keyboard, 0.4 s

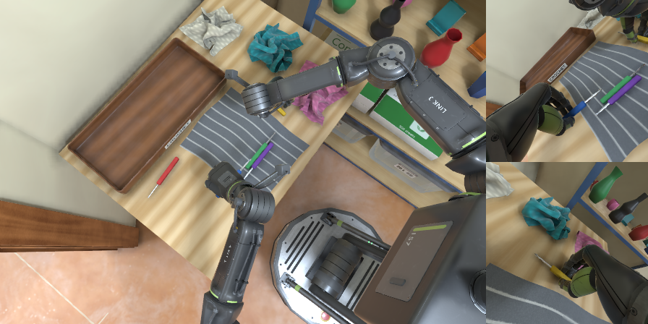R 97 918 431, 0 100 0, 66 0 76, 8, tips 16 34 124, 21 58 125, 4 56 125, -12 54 122, -28 54 109. L -29 862 170, 0 100 -1, 67 0 -74, 8, tips 14 -34 124, 21 -58 125, 4 -57 125, -13 -55 122, -28 -55 109. Base. Camera 933, 1 97 25, 100 -1 0

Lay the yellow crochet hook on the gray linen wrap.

R> r31 w1 q1 x8 L> x8
